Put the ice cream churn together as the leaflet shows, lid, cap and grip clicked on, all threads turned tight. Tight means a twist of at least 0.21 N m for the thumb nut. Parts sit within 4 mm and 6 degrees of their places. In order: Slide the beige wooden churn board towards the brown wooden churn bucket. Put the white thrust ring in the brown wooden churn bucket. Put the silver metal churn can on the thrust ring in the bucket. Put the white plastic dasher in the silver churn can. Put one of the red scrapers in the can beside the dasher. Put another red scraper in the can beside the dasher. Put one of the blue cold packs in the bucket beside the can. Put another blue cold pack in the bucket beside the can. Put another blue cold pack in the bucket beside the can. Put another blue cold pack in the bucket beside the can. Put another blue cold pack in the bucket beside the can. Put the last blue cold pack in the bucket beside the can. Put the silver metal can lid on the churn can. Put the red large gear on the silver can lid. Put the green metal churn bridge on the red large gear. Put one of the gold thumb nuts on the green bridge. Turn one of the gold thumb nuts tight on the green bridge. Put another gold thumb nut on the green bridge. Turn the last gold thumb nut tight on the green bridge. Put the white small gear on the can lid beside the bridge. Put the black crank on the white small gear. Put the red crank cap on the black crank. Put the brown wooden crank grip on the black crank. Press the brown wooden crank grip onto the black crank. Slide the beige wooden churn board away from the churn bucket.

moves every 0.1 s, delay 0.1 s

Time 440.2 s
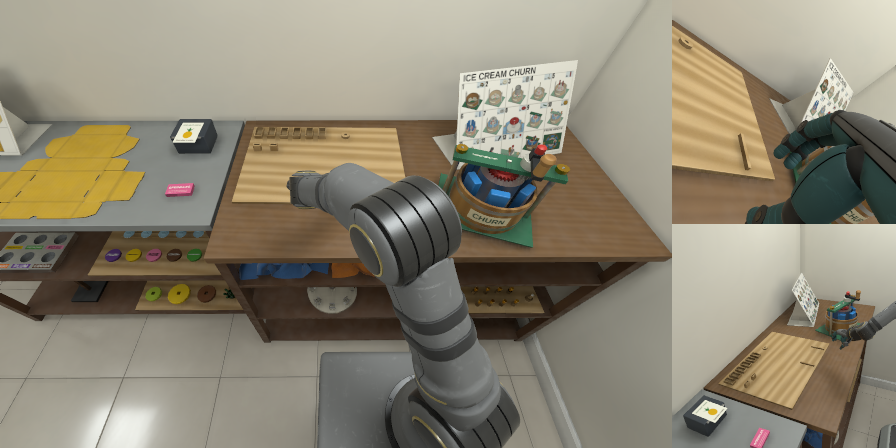C552 R510638383520595524561469573046t513510605i520568605m506569605e518557294 E500552

hold
hold
hold
hold
hold
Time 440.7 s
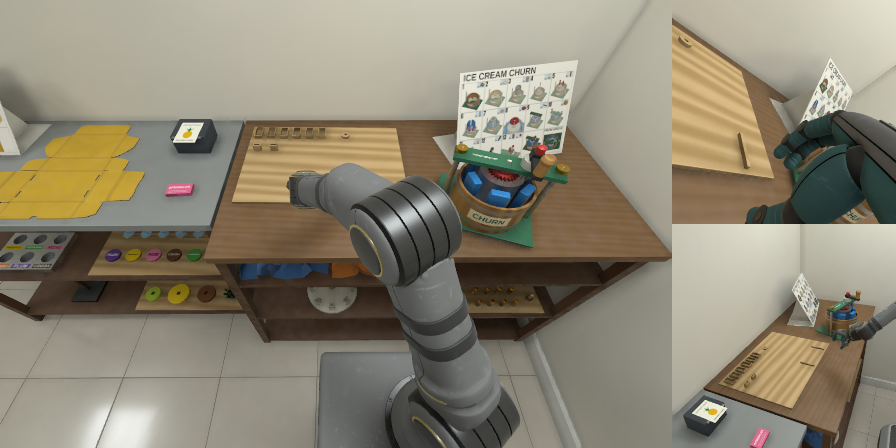C552 R510638383520595523561469573046t513510605i520568605m506569605e518557294 E500552

hold
hold
hold
hold
hold
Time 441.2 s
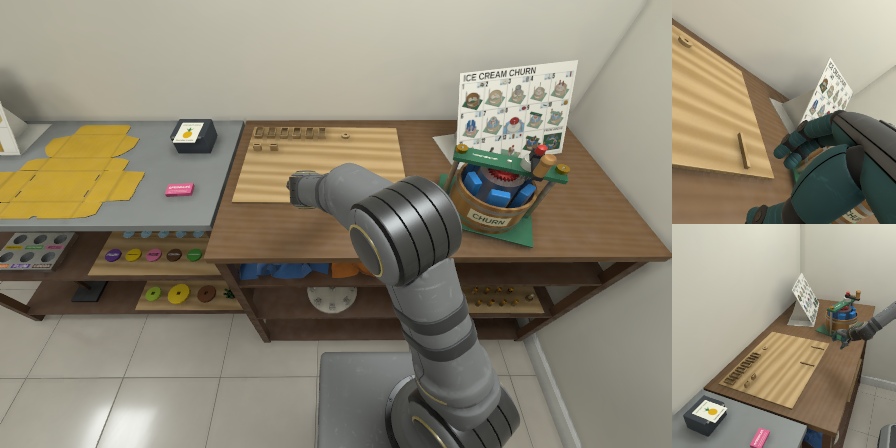C552 R510638383520595523561469573046t513510605i520568605m506569605e518557294 E500552

done
